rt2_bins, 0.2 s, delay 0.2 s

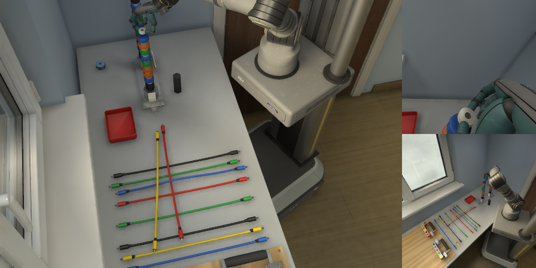R 391 -292 329, 30 15 -94, 45 -89 0, 10, tips 14 23 90, 15 54 92, 5 37 57. Base. Camera 915 683 1344, -35 -45 -82, -79 61 0

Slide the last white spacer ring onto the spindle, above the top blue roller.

0 129 128 127 136 111 128 231 128 128 128 128 128 128 128 128 128 128 128 128
